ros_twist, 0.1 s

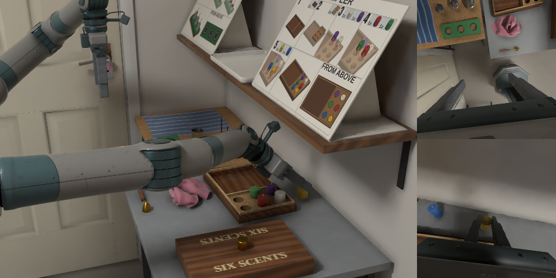R 963 28 59, 77 5 -64, 6 -100 1, 28. L 440 339 315, 0 0 -100, 0 -100 0, 128. Base. Camera 324 -1124 751, 27 88 -39, 95 -30 -1

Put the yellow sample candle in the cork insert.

right_twist: {linear: {x: -0.163, y: -0.024, z: 0.138}, angular: {x: 0.00, y: 0.00, z: 0.00}}
right_gripper: {position: 0.021}
left_twist: {linear: {x: 0.000, y: 0.000, z: 0.000}, angular: {x: 0.00, y: 0.00, z: 0.00}}
left_gripper: {position: 0.128}
cmd_vel: {linear: {x: 0.000, y: 0.000}, angular: {z: 0.00}}
